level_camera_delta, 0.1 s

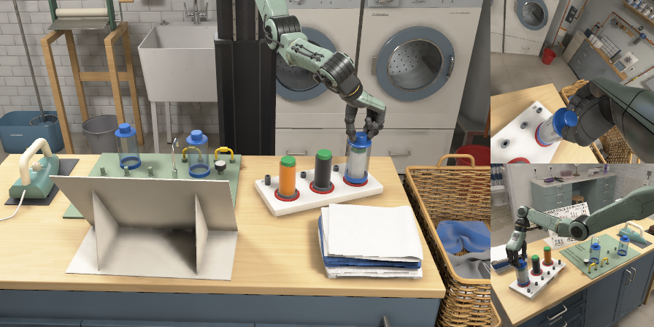R 329 674 1298, 0 100 0, 88 0 47, 33, tips 19 29 149, 31 82 150, 8 82 150, -13 49 79. Camera 1725, -1 51 86, 100 2 0

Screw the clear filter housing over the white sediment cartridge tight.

R500500500500509500499t500499500i501500500m500496500r500500499
